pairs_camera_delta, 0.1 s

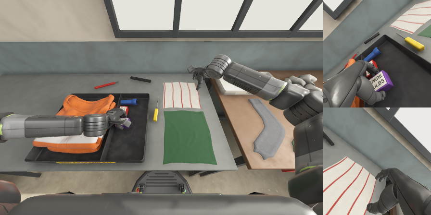R 211 -149 650, 0 52 85, 1 -85 52, 73, tips 15 3 124, 24 90 125, 6 91 125, -10 40 66, -22 39 60. L -216 81 597, 0 55 83, 0 83 -55, 44, tips 15 -15 124, 24 -74 125, 6 -74 125, -10 -43 56, -22 -41 51. Base. Head 0 50. Camera 561, 0 -60 -80

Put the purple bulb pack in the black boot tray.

R: position x=+0 y=+0 z=+0 grip=+1 thumb thumb_x=+0 thumb_y=+0 thumb_z=+0 index index_x=+0 index_y=+0 index_z=+0 middle middle_x=+0 middle_y=+0 middle_z=+0 ring ring_x=+0 ring_y=+0 ring_z=+0 little little_x=+0 little_y=+0 little_z=+0 | L: position x=+0 y=+2 z=-1 rotation rx=-0.1 ry=+0.0 rz=+0.0 grip=-15 thumb thumb_x=+0 thumb_y=-12 thumb_z=-2 index index_x=-1 index_y=+5 index_z=-1 middle middle_x=+0 middle_y=+7 middle_z=-2 ring ring_x=+0 ring_y=+0 ring_z=+0 little little_x=+1 little_y=+0 little_z=+0 | base forward=+0 left=+0 turn_left=+0.0
